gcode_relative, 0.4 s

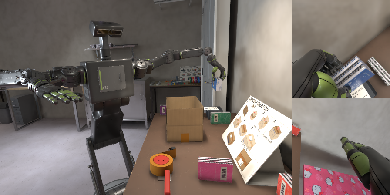R 452 -300 347, 43 17 -89, 82 33 46, 28, tips 56 104 74, 26 141 100, 4 154 102, -18 145 98, -40 123 85. L 244 760 320, -12 -12 -99, -72 -68 17, 30, tips 16 -27 124, 22 -72 125, 4 -71 126, -12 -69 121, -27 -67 110. Base. Camera 1082 -354 528, -84 49 -23, 52 85 -7

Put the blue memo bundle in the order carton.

T1 G91 G1 X-0.7 Y-1.1 Z0.1 A0.0 B0.0 C0.0 S28.6
T2 G91 G1 X-1.0 Y-0.8 Z0.5 A0.0 B0.0 C0.0 S15.2
T2 M100 (thumb) -1.6 0.1 0.0
M100 (base) -26.0 -93.7 -0.1
